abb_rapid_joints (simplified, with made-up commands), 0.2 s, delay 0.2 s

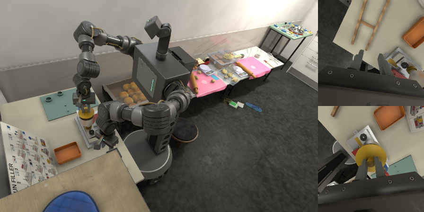R joints 119 -3 -112 88 -67 29 111, 511 4 252, 0 0 -100, 94 -33 0, 20. L joints 122 31 -127 115 -62 17 -166, 487 253 202, 0 0 -100, 43 -90 0, 41. Torso joints 735. Base. Camera 684 779 1118, -48 -52 -71, -83 53 17
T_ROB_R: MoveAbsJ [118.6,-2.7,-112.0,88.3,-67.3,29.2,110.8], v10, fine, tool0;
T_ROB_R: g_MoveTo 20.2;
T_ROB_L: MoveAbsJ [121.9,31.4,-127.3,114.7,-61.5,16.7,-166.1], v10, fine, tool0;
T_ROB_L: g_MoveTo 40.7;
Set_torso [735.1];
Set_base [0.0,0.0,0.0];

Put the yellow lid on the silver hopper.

T_ROB_R: MoveAbsJ [118.3,-2.7,-112.0,88.4,-67.2,28.8,111.0], v10, fine, tool0;
T_ROB_R: g_MoveTo 0.7;
Set_base [0.2,0.0,0.0];
